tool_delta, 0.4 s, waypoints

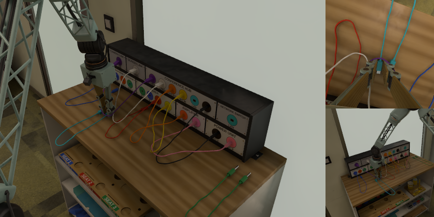R -249 792 1167, 7 99 9, -80 1 60, 18. Base. Camera 817, 0 56 83, 100 0 0

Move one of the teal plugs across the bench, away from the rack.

R500500497500500500512 B500500500
